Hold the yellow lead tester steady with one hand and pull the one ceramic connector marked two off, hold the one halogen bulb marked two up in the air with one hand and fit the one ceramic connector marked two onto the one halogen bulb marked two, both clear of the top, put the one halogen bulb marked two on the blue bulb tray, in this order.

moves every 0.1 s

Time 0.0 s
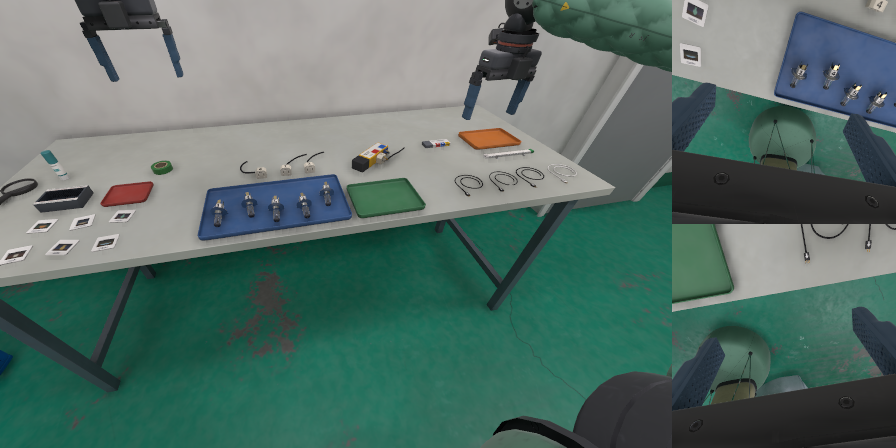C541 R590559418500600500596500527110e673527324 L405537408500600500596500527110e345500297

R499498499500500500460 L499499498500500500460
R496502503501513501460 L508503501500504500460
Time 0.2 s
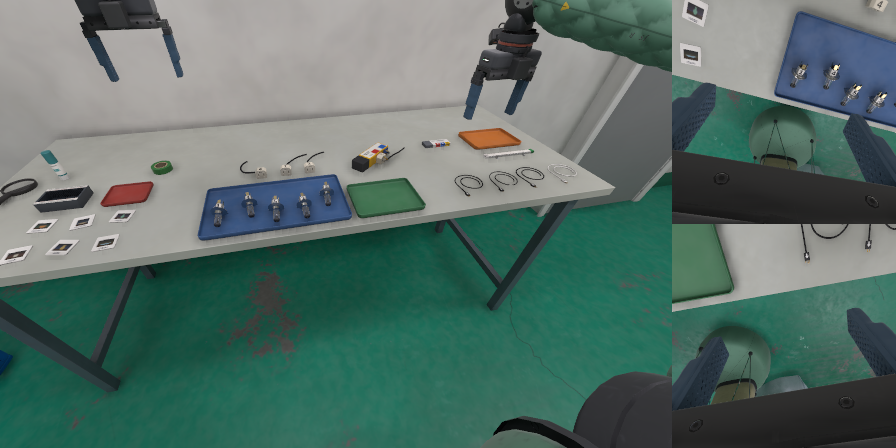C541 R590559418500600500597500526091e673527324 L406537408500600500596500527110e345500297

R490508510504534503460 L522511504500511500460
R486513516505549506466e493498510 L532517507500516500461
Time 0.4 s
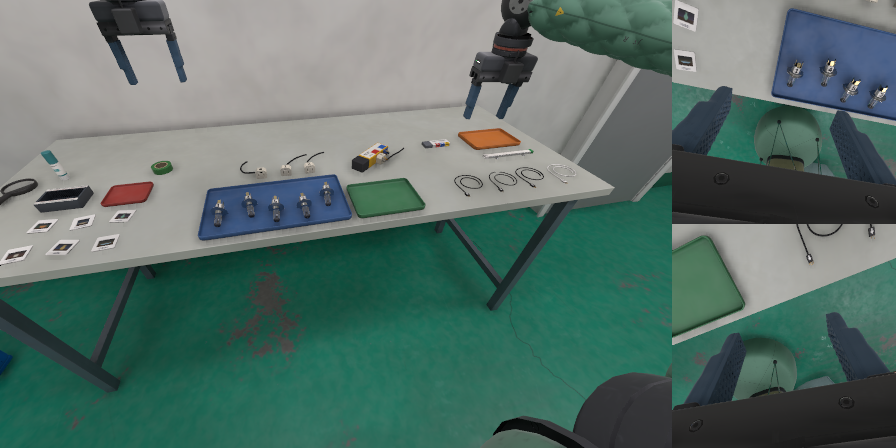C541 R588562421498600503600502498070e672528325 L411540409500600500598500518074e347501300

R484514518504554507500e492497511 L535518508500518500500
R483513518503555509500e492499512 L535517507500518500500
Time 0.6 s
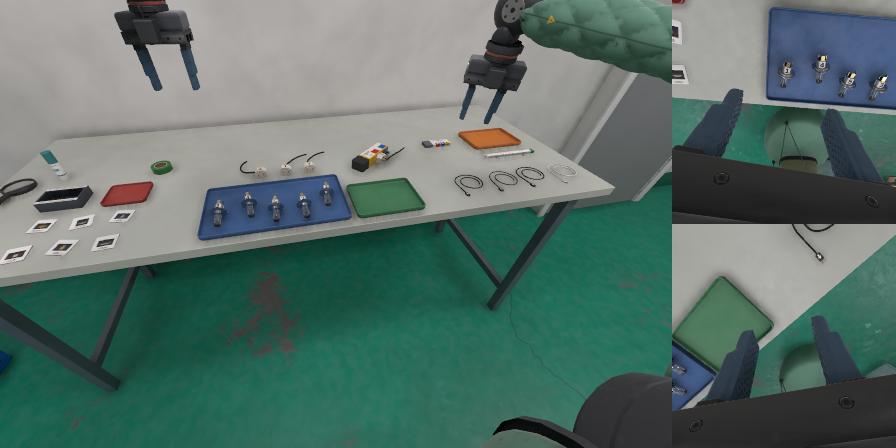C541 R586564424495600506595507468046e671527326 L417543411500600500600500508068e350502304

R483513517503554510500e492500512 L534516506501518500500
R484513517502555512500e493499510 L536517507501518499500
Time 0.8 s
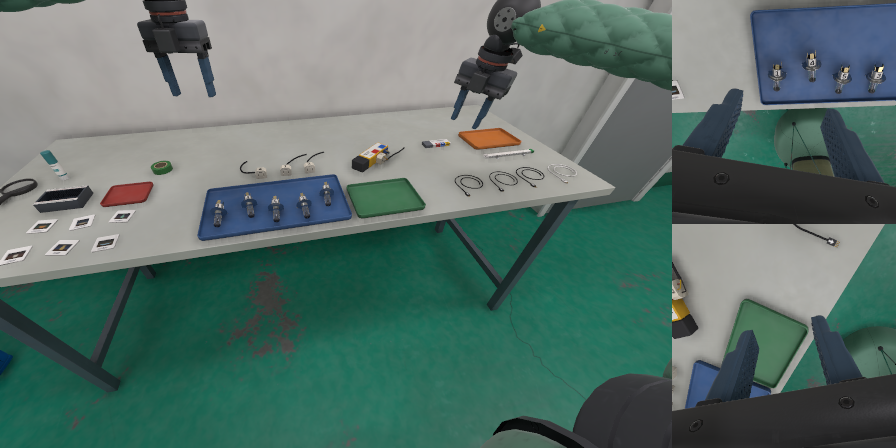C541 R581568428491599512568515429046e670528327 L426548413499600500600501492068e353504307

R484513517500553512500 L535518507500518499500
R484513517499554514500 L536518508500518500500e524511526
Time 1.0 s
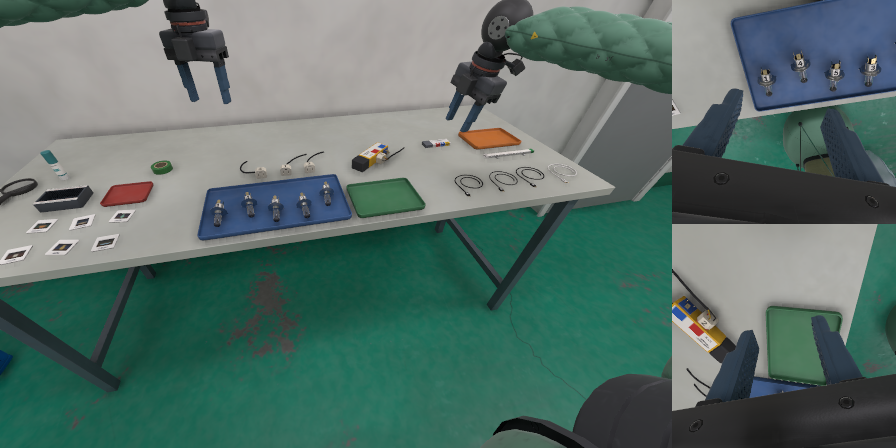C541 R579570431488598514545518413046e669527329 L431551414500600500598500483068e356506312

R483514518498554515500 L538519510501518500500e526511527
R484514517497553516500 L541520511502517499500e527514528
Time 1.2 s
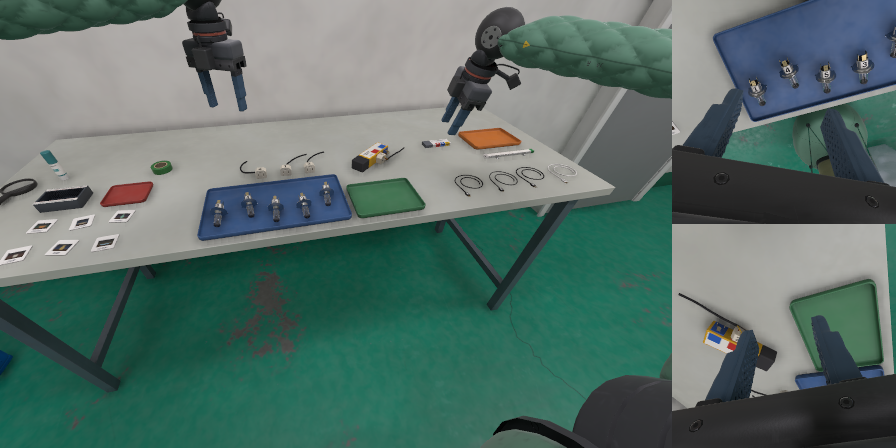C541 R576574435484597518506519402046e668528330 L439555417500600500595500470068e361507316

R484513517496552517500 L542520512503516498500e527516527
R488508512497540514500 L532516509503512498500
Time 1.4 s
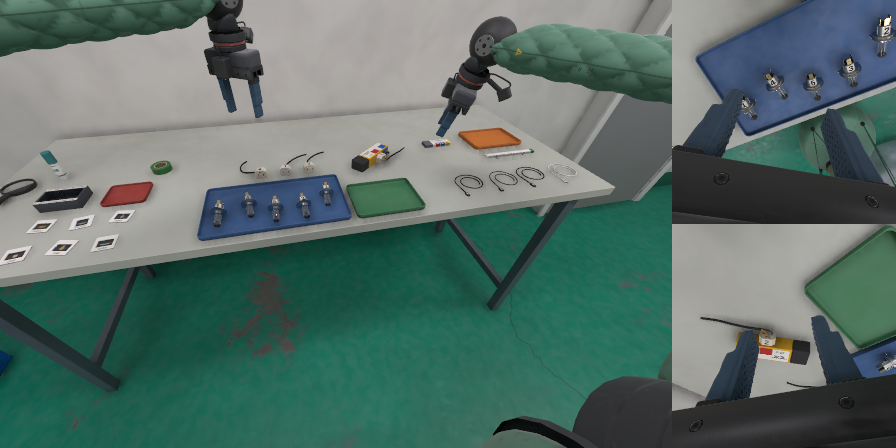C541 R572577440479595523461513409046e667528331 L450561420501600502590500457068e365509321

R493503505498520507500 L516508504502506499500
hold
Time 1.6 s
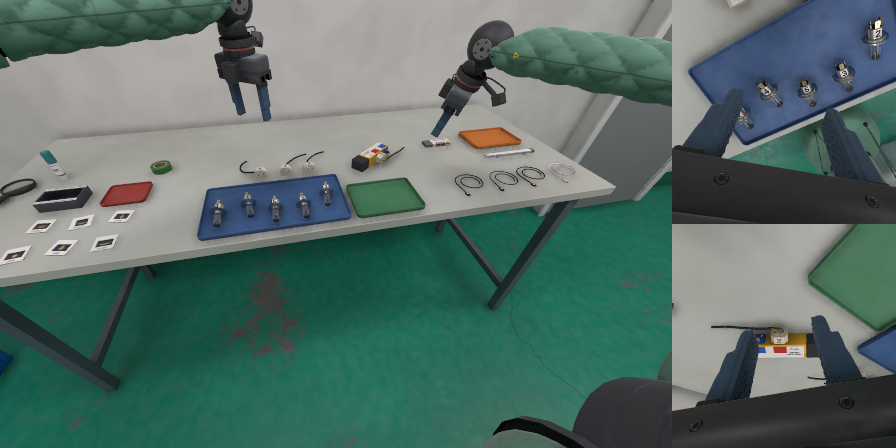C541 R571578440478595523452510413046e667528332 L452562421502600503589500454068e367511323

hold
R500498498501500500500 L498498498
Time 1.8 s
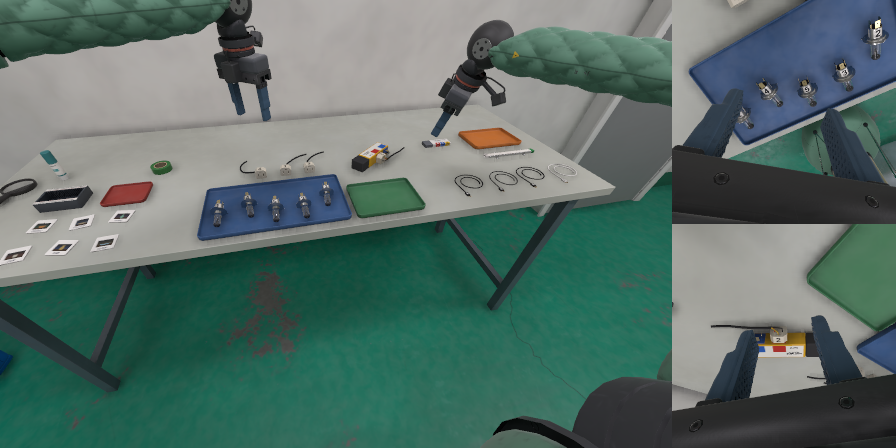C541 R571578440478595523452511413046e667528332 L452562421502600503589500454068e367511323

hold
hold
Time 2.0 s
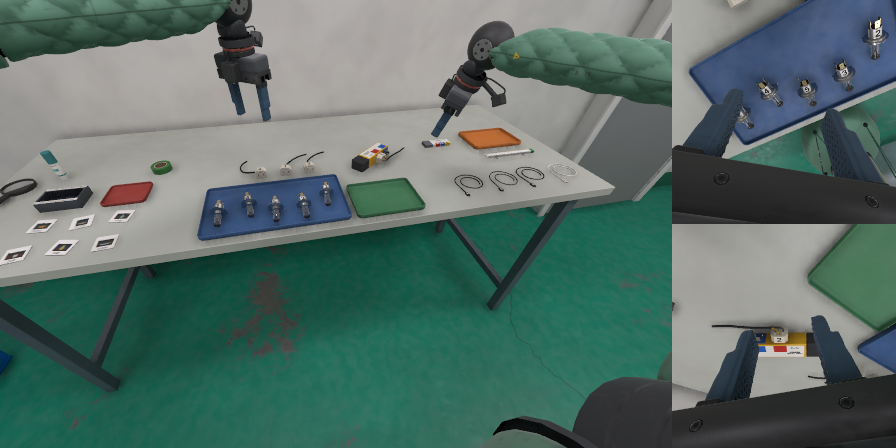C541 R571578440478595524452511413046e667528332 L452561421502600503589500454068e367511323

L499498498
hold
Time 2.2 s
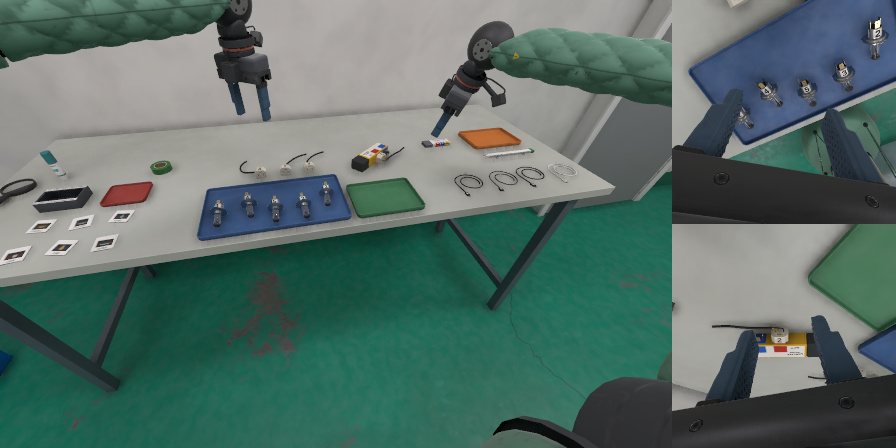C541 R571578440478595524452511413046e667528332 L452562421502600503589500454068e367511323

L498497498
hold
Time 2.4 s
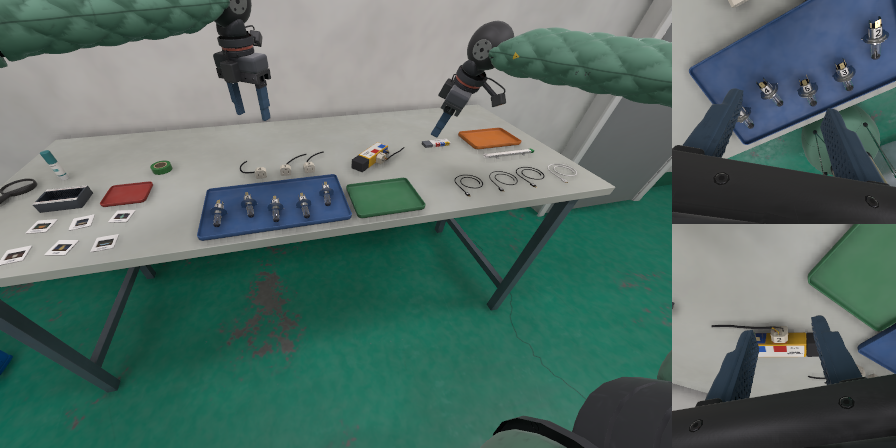C541 R571578440478595524452511413046e667528332 L451561421502600503589500455068e367511323

hold
R493504506497520508500 L517508506502505499500
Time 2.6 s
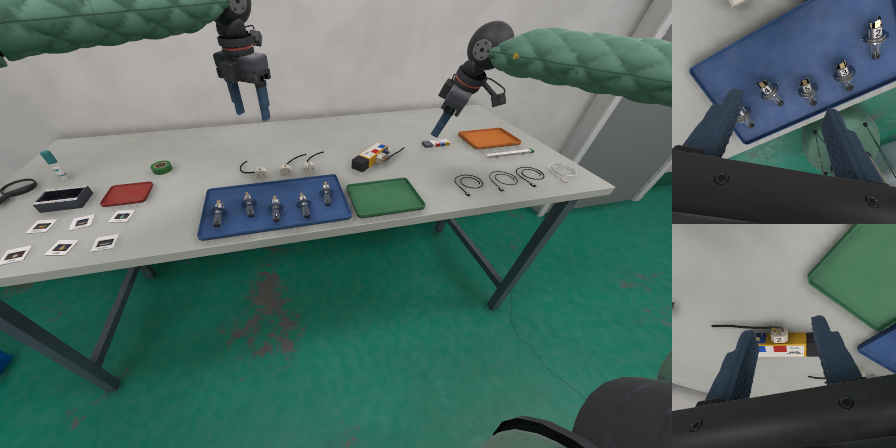C541 R571578441478595524451511413046e667528332 L451561421502600503589500454068e367510323

R487510514493540516500e490500513 L535518513504510498500
R484515519491550521500e488500515 L546524519506511497500e531520527
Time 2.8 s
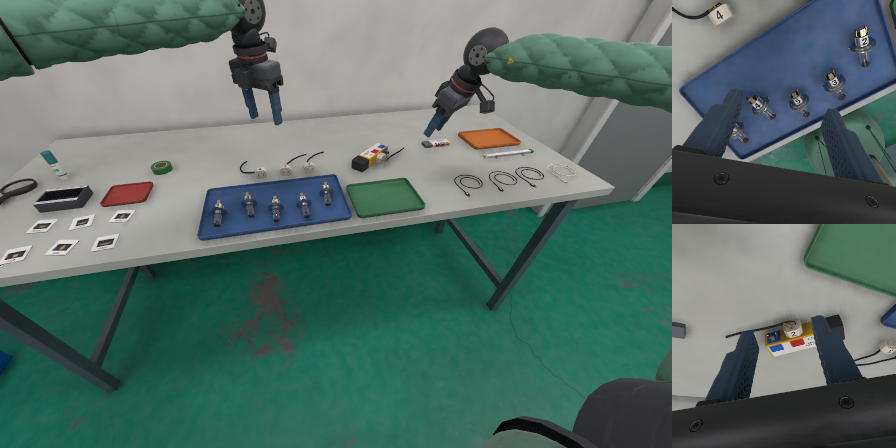C541 R568581444474593526424497435046e666529334 L460566425504600506585500447068e371513327

R484514519490551521500 L545522521507509496500e530519524
R484512516489550522500 L542521520508506494500e528521523
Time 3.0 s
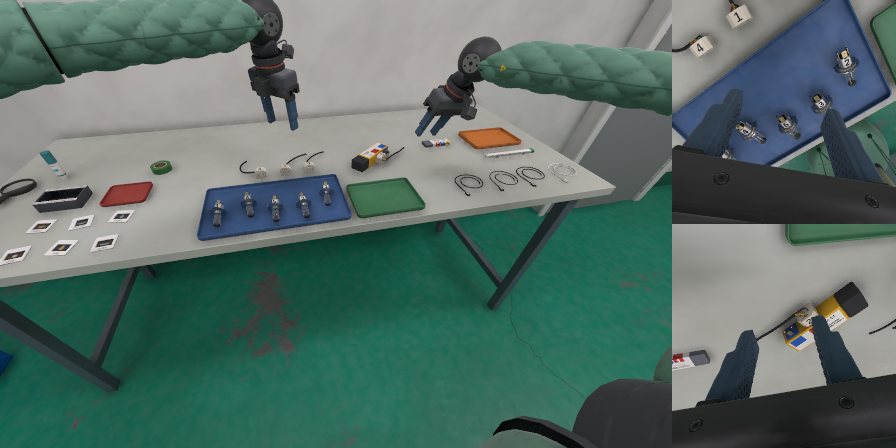C541 R564585448470591529408481466046e664528335 L469571429507599511582500442068e375516330

R483512515487549523500 L542521520508505493500e527523521
R483512516487547524500 L541519522509503493500
